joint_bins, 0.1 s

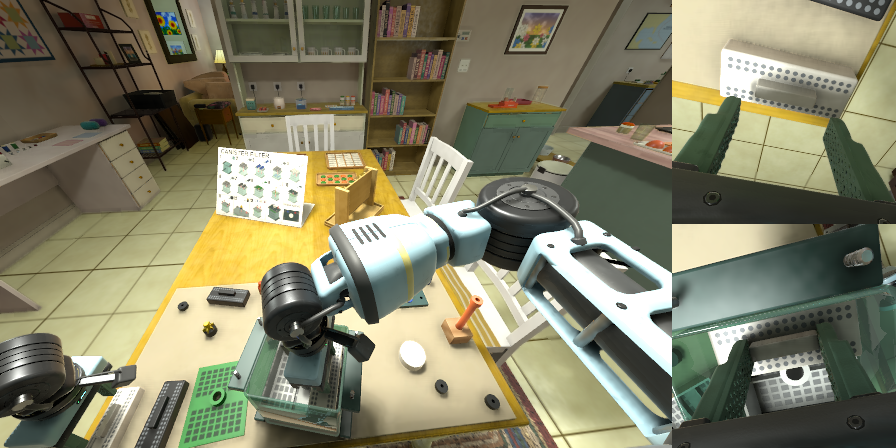R joints 113 7 -102 111 -87 88 27, 328 -4 166, -4 -19 -98, -97 23 0, 49. L joints 102 84 -110 129 -118 77 -40, 315 431 81, 0 20 -98, -100 0 0, 64. Torso joints 452. Base. Camera 172 -8 618, 78 -7 -62, -9 -100 0

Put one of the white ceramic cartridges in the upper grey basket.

126 130 127 129 125 126 127 91 128 128 128 128 128 128 128 149 128 128 128 128
